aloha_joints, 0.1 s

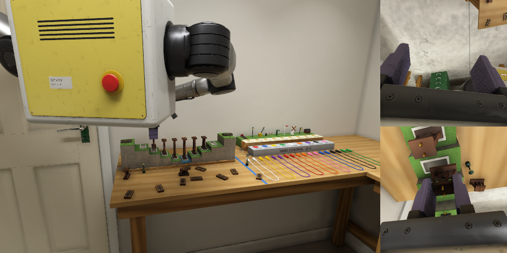R joints 79 9 -102 89 -101 77 -29, 472 50 156, -1 0 -100, -93 -37 1, 29. L joints 16 125 11 116 133 -98 28, 302 410 602, 0 0 -100, 0 -100 0, 94. Torso joints 652. Base. Camera -502 -285 444, 96 16 -24, 16 -99 0
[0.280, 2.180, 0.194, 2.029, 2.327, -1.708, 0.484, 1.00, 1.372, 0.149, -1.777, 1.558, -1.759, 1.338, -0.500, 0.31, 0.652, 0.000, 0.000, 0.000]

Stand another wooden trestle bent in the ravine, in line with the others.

[0.281, 2.179, 0.194, 2.028, 2.327, -1.708, 0.484, 1.00, 1.362, 0.127, -1.779, 1.495, -1.764, 1.325, -0.547, 0.00, 0.652, 0.000, 0.000, 0.000]
